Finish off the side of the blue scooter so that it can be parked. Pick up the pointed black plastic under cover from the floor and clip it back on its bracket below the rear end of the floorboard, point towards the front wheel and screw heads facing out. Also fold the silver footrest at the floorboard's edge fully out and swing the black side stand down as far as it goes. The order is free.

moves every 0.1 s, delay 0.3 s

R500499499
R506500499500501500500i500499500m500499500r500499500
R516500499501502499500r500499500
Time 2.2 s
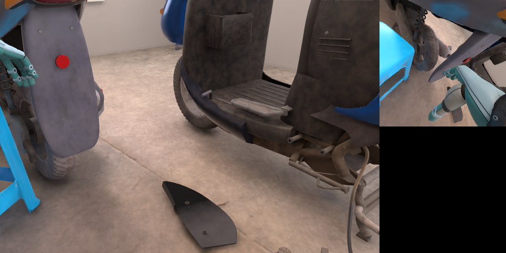C525 R389561447500600500515500599096t515488623i521606624m504606625r487607622l472604602e393421453

R532502499502505499500t500502501i500499500m500499500r500498500l500499501
R548503498503507498500t500507502i500497501m500498500r500497500l500497502
R560504498503509498500t500501500i500498501r500499500l500499500
R566504497503510497500t500502501i500497501m500499500r500498500l500498501
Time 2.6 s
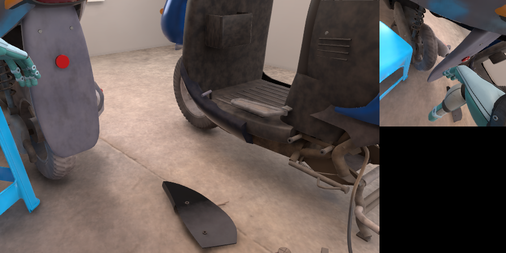C525 R394561447501600501517499599096t515488623i521604624m504605625r487605622l472604602e396422454

R568504498504510497500t500507501i500494501m500498500r500497500l500498501
R568505497504510497500t500502500i500498500r500499500
R568504497504510497500t500502500i500499500m500495500r500497500l499500500
R568502497504510497500t500502500i500499500m500498500r500496500l500499500
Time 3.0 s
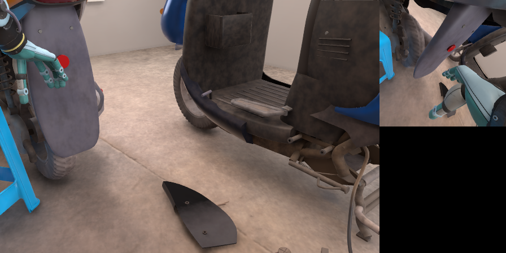C525 R418563447504600505528494596090t515496625i521598626m504603625r488601622l472599605e411426454

R568500496504509497500t500514502i500493501m500496500
R568498496505508496500t500501500i500498500
R568496495506508496500t500498499i500502499m500499500r500498500l499501499
R567493494506507495500t500504500i500499500m500498500r500496500l499501500
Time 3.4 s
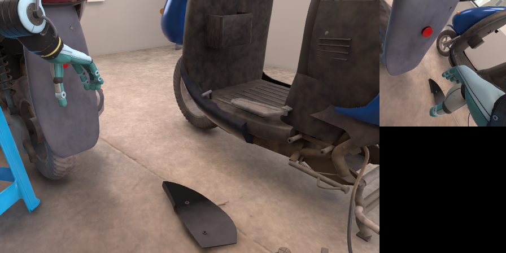C525 R438564446507599508538490592083t515500625i521596626m504600625r488598622l473595607e428428452

R567491493506507495500t500498499i500500499r500499500
R567489493507506495500t500499500i500499500m500499500r500498500
R566487493507506495500t500509500i500495500m500497500r500497500l500499500
R566485492507506494500t500500499i500498500m500498500r500499500
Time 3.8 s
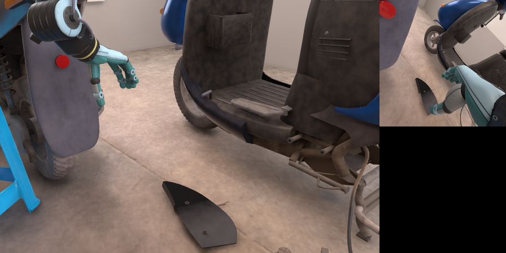C525 R461563445513598514545482588078t515502625i521595626m504597625r488595622l472594607e442429446

R565484492508505494500t500501499i500496500m500495500r500497500l500498501
R565484491508505494500t500502500i500498500m500497500r500496500l500498501
R566484491508505494500t501515500i500492500m500495500
R565483491508505494500t500501500i500498500m500498500
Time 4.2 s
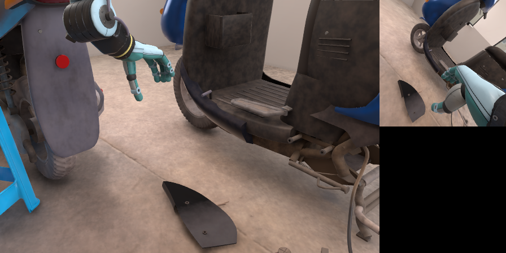C525 R484558444520596521549472583075t515503624i521592626m504594625r488593622l472593608e454427439

R565483491508505494500t500499500r500498500l500498501e525502479
R565483491508505494500i500501500r500499500
R565483491507505494500i500498500m500496500r500497500l500497501
R565483491507505493500t500503500i500499500m500499500r500496500l500497500
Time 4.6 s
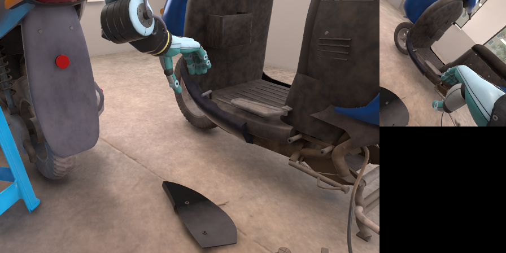C525 R507553442527592528551461577066t515508625i521588626m504590625r488589622l472591609e464427431

R565483492508505493500t500514499i500494500m500497500
R565484492508505493500t500501500i500498500m500498500
R565483492508505494500t500499500i500497500m500495500r500498500l500498500
R564483491508505494500t500497500i500500499m500499500r499500500l500499500
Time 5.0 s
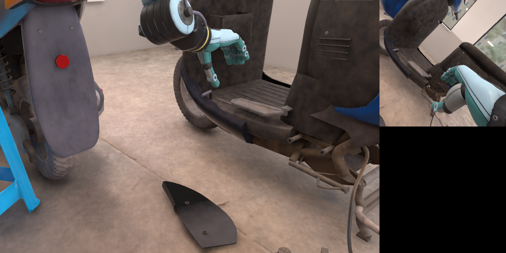C525 R529548439535587534552451570059t515512625i521585626m504588625r488585622l472587609e472429424

R564483491508505494500i500497500m500497500r500497500l500497500
R564483491508505494500i500499500m500499500r500497500l500497500
R565483493508505493500t500510499i500495500m500496500r500496500l500497500
R565484496508505493500t500501500i500498500m500499500r500499500e518521482
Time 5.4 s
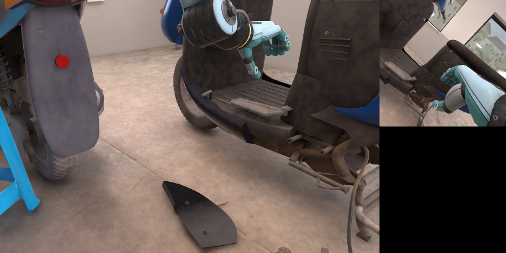C525 R552543437543581540553442562056t515512624i521583625m504585625r487584622l472585609e480432416

R562487504509507493500t500501500i500497500m500496500r500497500l500498500e516527487
R559491515511509492500t500501500m500499500r500497500l500497500
R550495522511510493500t500510499i500495500m500498500
R539498523509509494500t500501500i500498500m500497500
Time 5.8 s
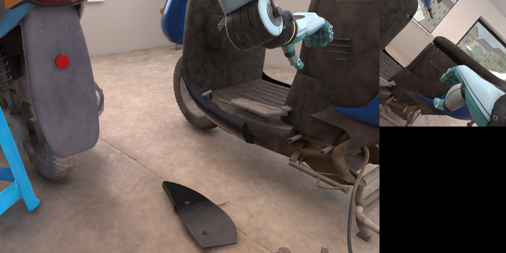C525 R575538436551574544552433553049t515516624i521579625m504581625r488580622l472582609e486439410

R524498517506507495500t500503500i500497500
R511498510504504497500t500495501i500501500
Rm500499500
hold
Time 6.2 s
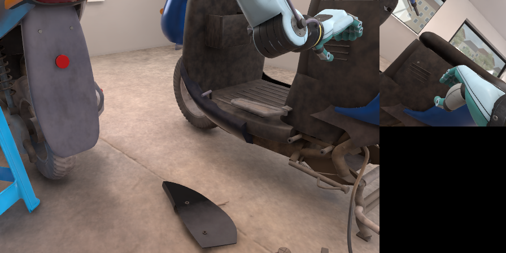C525 R590536444560565546552424540041t515520624i521576625m504578625r487578622l472579609e489448409

R499499500t500499500
hold
hold
hold
R499497499
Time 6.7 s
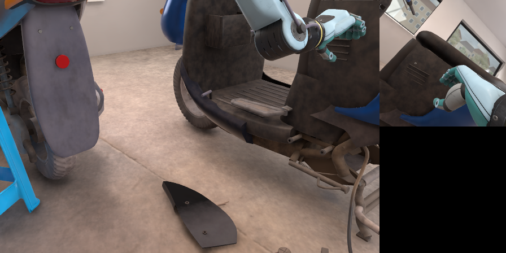C525 R591536445561564546551423538045t515517625i521577625m504577625r487578622l472579609e489450409

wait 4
R499499500
R499502500e500504501
R499506500e500507501
R499511500e501511500
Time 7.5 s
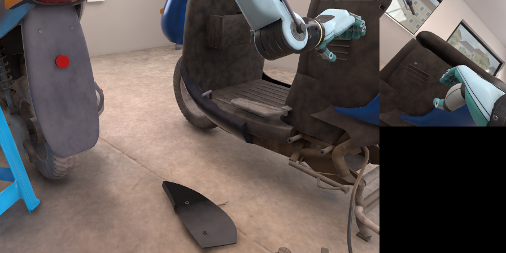C525 R591536445561564546551423538045t515517625i521577625m504577625r487578622l472579609e489449409

R499515500e503516499
R499519500e503520500
R500523499e502523501
R500527499e504528500
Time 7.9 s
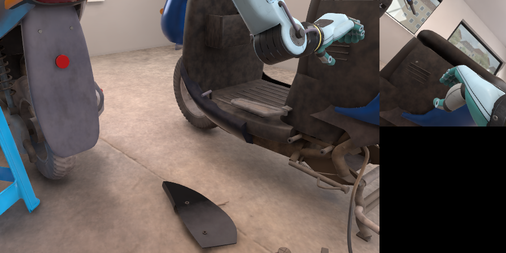C525 R590540445561564546551423538045t515517625i521577625m504577625r487578622l472579609e489453409

R500529499e503529501
R499529500e503529501
R499528500e502529502
R499527500e502527502
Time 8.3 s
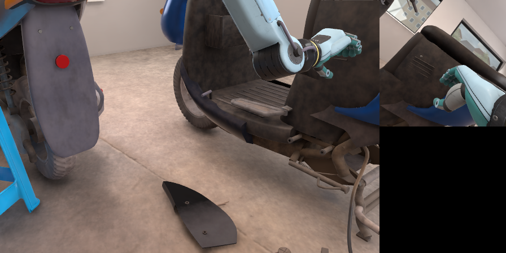C525 R591549445561564546551423538045t515517625i521577625m504577625r487578622l472579609e490461409

R499527500e502528502
R499527500e502527502
R500529500e502529502
R500528499e502529502
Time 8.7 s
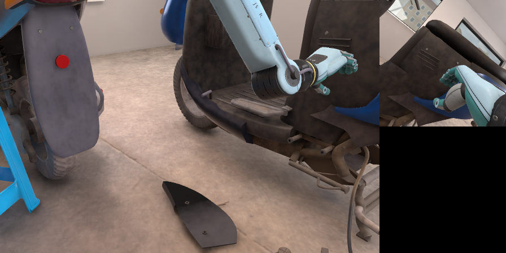C525 R590559445561564546551423538045t515517625i521577625m504577625r487578622l472579609e491471410

R500528499e502529502
R500527499e502528502
R500526500e502527502
R499526500e502527502
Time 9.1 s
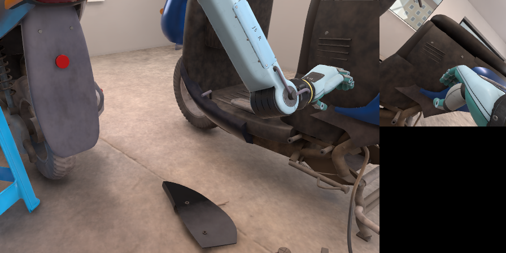C525 R591569445561564546551423538045t515517625i521577625m504577625r487578622l472579609e492481411

R499527500e502528503
R499526500e502527502
R499527500e502528502
R499527500e502528502
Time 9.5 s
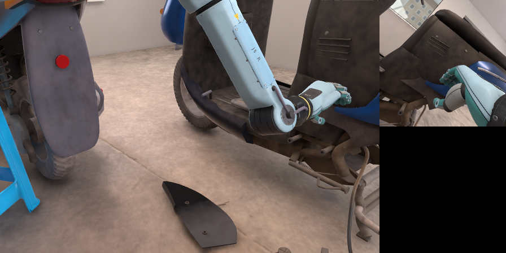C525 R591579445561564546551423538045t515517625i521577625m504577625r487578622l472579609e492490412

R499528500e502529502
R500528499e502528502
R500524499e502525501
R500523499e502525502
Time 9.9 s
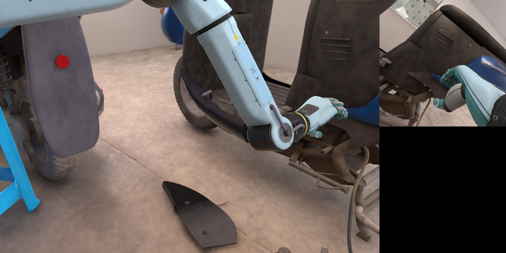C525 R590590445561564546551423538045t515517625i521577625m504577625r487578622l472579609e493499412

R500525500e501526502
R500526499e502527502
R500526499e502527502
R499526499e502527502
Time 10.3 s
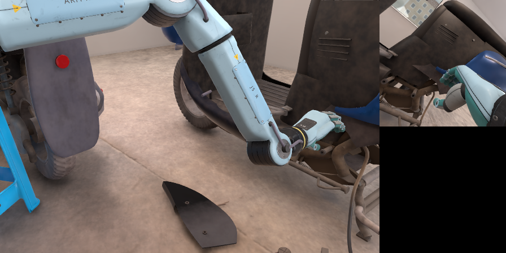C525 R591599445561564546551423538045t515517625i521577625m504577625r487578622l472579609e494508413

R499527500e502527502
R499524500e502525502
R500523500e501523501
R500523500e502524501
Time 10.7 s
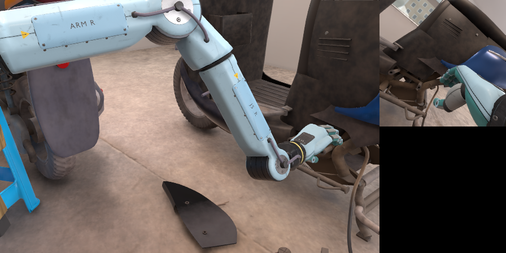C525 R590607445561564546551423538045t515517625i521577625m504577625r487578622l472579609e494517414

R500525499e502525501
R499522499e502524501
R499520499e501521502
R500516499e500517502
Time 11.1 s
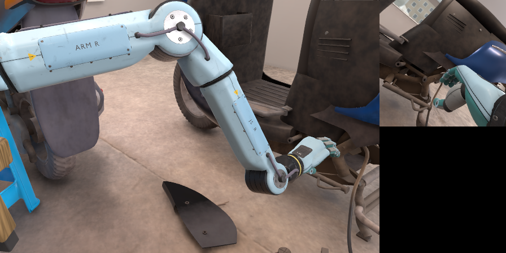C525 R590617445561564546551423538045t515517625i521577625m504577625r487578622l472579609e495525414

R500512499e501514500
R500507499
hold
hold
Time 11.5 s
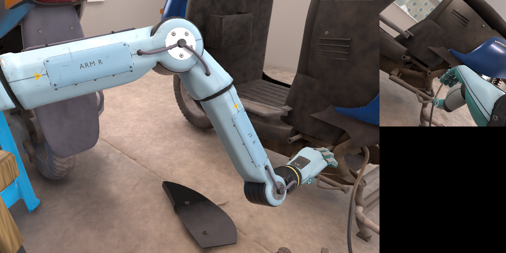C525 R590623445561564546551423538045t515517625i521577625m504577625r487578622l472579609e496531415

R500499500
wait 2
R503502502
R508506505
R515512509
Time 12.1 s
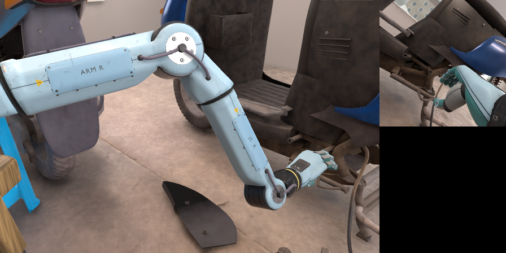C525 R590624445561564546551423538045t515517625i521577625m504577625r487578622l472579609e496532414

R521516512
R525521515
R527522517
R528523517
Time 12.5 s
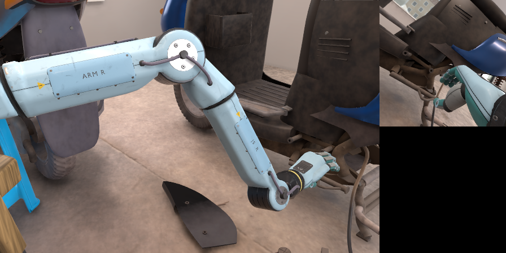C525 R595627447561564546551423538045t515517625i521577625m504577625r487578622l472579609e497538414

R528523517
R527522516
R525521515500501499500
R521517513
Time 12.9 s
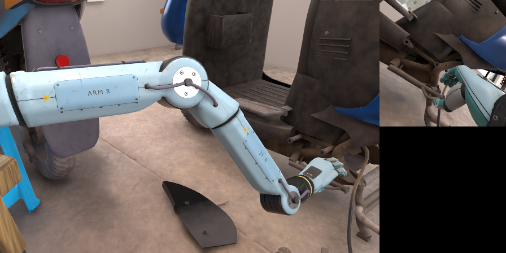C525 R604635453561564546551423538045t515517625i521577625m504577625r487578622l472579609e498552413

R515513510500501500500
R507509504501502502500
R499508499502505505500
R492512495503509509500
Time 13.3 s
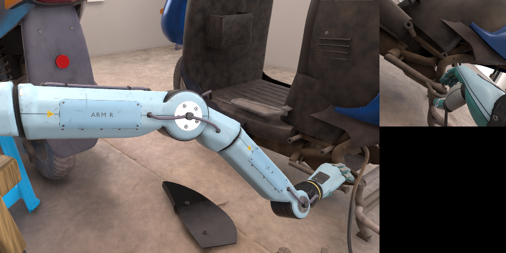C525 R612642458561564546551423538045t515517625i521577625m504577625r487578622l472579609e498567410

R488515494503513512500
R484518494502516515500
R482519496501518516500
R479522497500519517500r500496500
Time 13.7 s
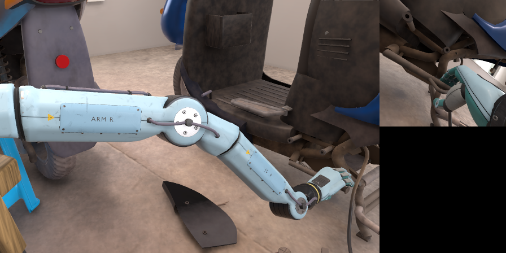C525 R610647457559569542563428530045t515517625i521577625m504577625r487579622l472581609e497566411

R477523497501519517500r500492499l502497500
R475523499503519516500m500498500r500490499l503497500
R474523501506518514500r500489499l504497500
R473522503510518512500m500499500r500489499
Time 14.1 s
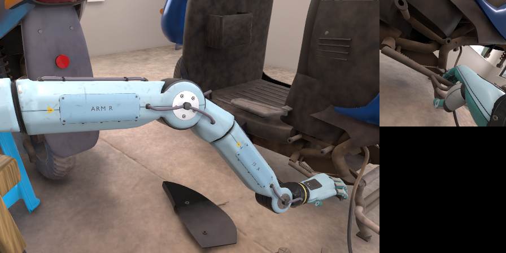C525 R605653455554578532578440516046t515517625i521577625m504578626r488584622l470581609e496558417

R473519505513517511500r500490498l505500500
R473517508514516511500r500491498
R473514510514516510500
R473513512514516509500l505503500
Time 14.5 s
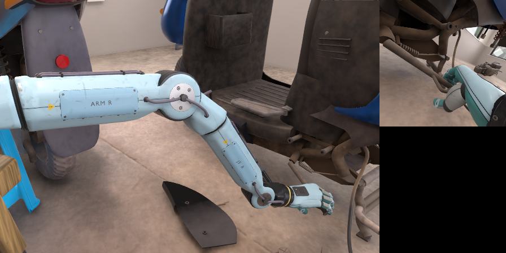C525 R595663455546583530589454491045t515517625i521577625m504576625r488578622l470576610e494557422

R474511514515517507500
R475510515516517506500l505504499
R475508516516517504500
R475506517516517503500l505504499
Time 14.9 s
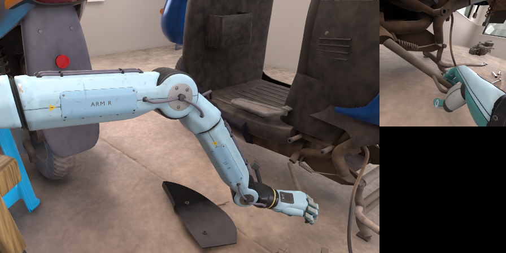C525 R587669458543583536589467470045t515517625i521577625m504576625r487578622l470577610e492557424

R476505519516517503500l506504499
R476504520516517503500l505503499
R478506520516517503500r500502500l501500500
R478505521516518503500r500503501l498499500
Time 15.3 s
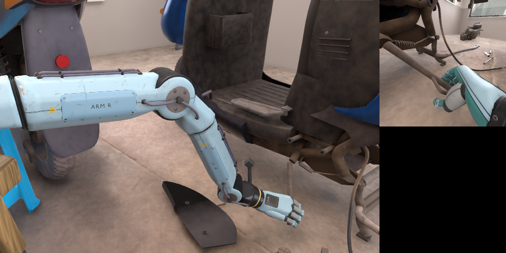C525 R579672464547577543583479448045t515517625i521577625m504576625r487572620l474580609e490558427

R479503523516518503500r500503501
R479501524516518503500r500502501
R481499525516519503500r500502500
R484497524515519504500
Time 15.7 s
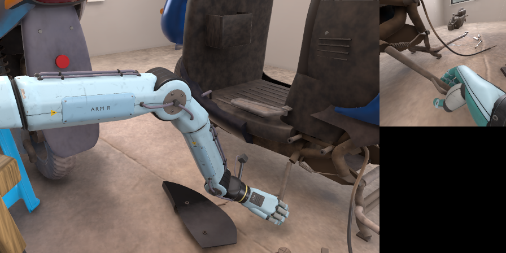C525 R571674471553571547570494429045t515517625i521577625m504576625r487575621l473580609e488560430

R486496523514518504500
R489496520511514505500t501507500
R491495517509510505500
R495496510t500501500
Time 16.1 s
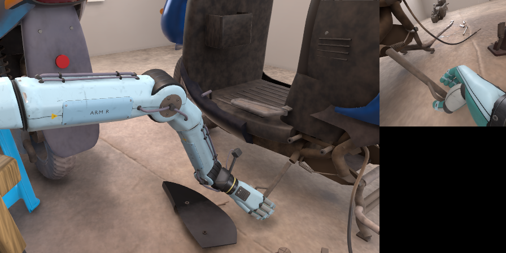C525 R565673481561565546551512415046t515516625i521577625m504576625r487577621l473580609e486562434

R498496505503503502500t500499500
hold
Rl500498501
Rl500497501
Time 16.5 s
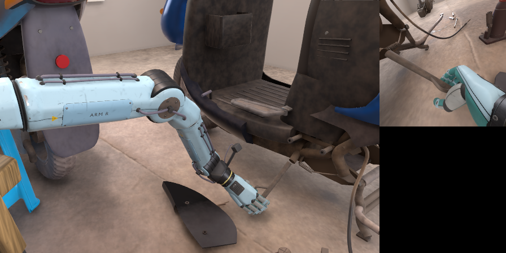C525 R563673484562564546544520413044t515518625i521577625m504576625r487578621l473582609e485562434

Rl500496501
R500498496499498498500l500495501
R500496489496495496500r500499500
R497492483494494496500l500495500
R491486482l500499500
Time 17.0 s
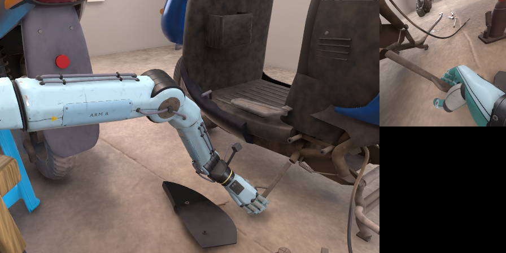C525 R563673483562564546545519413045t515517625i521577625m504576625r487578621l473580610e485562434

R481478481l500502499
R470468478501501500500
R462464476505504502500t500502500i500499500m500499500r500498500l500500499
R459465477510508504500t501508499i500497500m500498500l500499500
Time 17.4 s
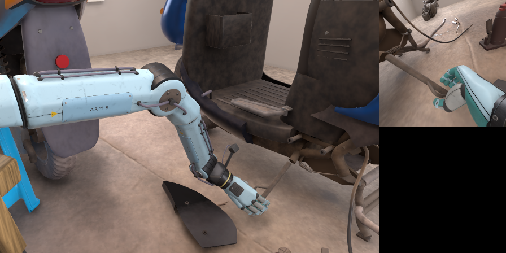C525 R560669478561564546550513414045t515517625i521577625m504576625r487577621l473578610e486555434

R459471481514511506500t501515497i500493499m500496499r500497500l500497500
R462476485516513507500t500501500i500499500m500499500r500499500
R465480488517514508500t499498501i500498500m500497500r500497500l500497500
R466482490518515509500t500499501i500499500m500499500e508473477
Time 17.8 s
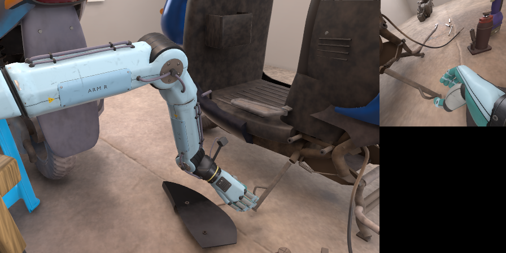C525 R546657470563562547541525412031t516527623i521572625m504573625r487575621l473577609e487537431

R466482490518515509500t500499500i500499500r500499500l500498500
R466482490518515509500t500501500r500497500l500497500
R465483490518514508500t500509498i500496499m500497499r500496500l500496500
R465484490518514508500t500500501i500499500m500499500r500499500l500499500
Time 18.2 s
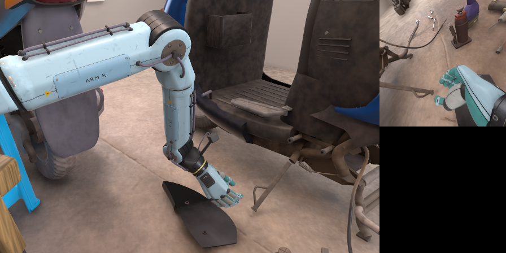C525 R534651466565559549523546414033t515524624i521572625m504572625r487572621l473574609e490527424

R464487489518514508500t500501501i500497501m500496501r500498500l500497500
R463491488518514508500i500498501r500498500
R460498487518514508500t500506499i500498500m500499500
R458504486518514508500t500501500i500498500m500498500e513505472
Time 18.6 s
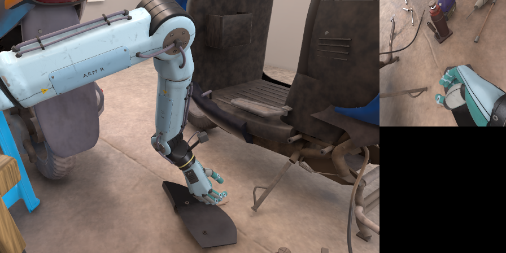C525 R524647463567555549506563422029t515526625i521570625m504570625r487570621l473571609e492519416

R456510486517514509500t500499500e515515472
R455513485517514509500
R453515485518514508500
R453516484518514508500
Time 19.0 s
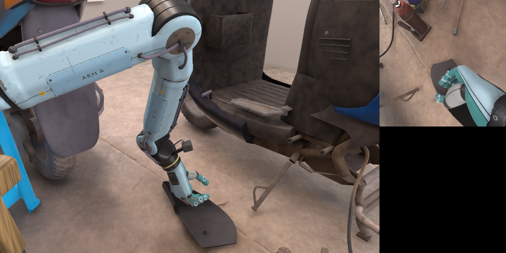C525 R510648458570552549487577437024t515528625i521567626m504567626r488568621l473569609e496520407

R453519485518514508500
R455523485518514508500
R464532490515512507500
R480545496511509505500
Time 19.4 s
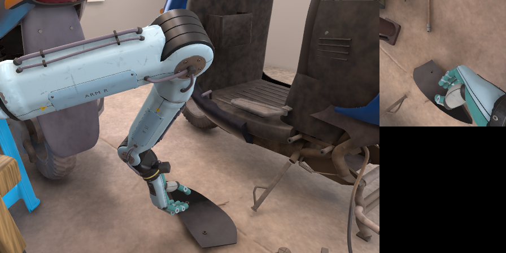C525 R495653453573549547470585458025t515527625i521567626m504567626r488568621l473569609e501530398

R495549502506505503500
R504545503503502501500
R505530503
R503516502
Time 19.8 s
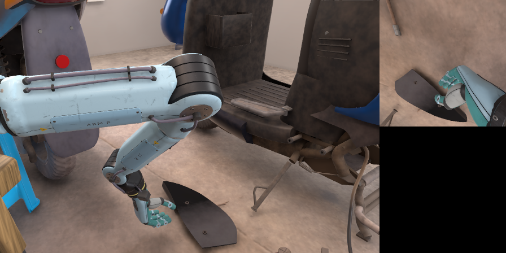C525 R487669451576548545459588475025t515527625i521567626m504567626r488568621l473569609e505550392

hold
hold
hold
hold
